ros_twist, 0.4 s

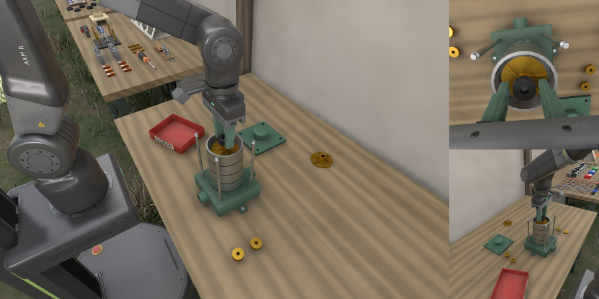R 423 -177 205, 0 0 -100, 2 100 0, 38. Camera 206 -574 604, 34 63 -70, 86 -51 -4

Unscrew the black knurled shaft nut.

twist: {linear: {x: -0.001, y: 0.000, z: 0.001}, angular: {x: 0.00, y: 0.00, z: -0.07}}
gripper: {position: 0.000}
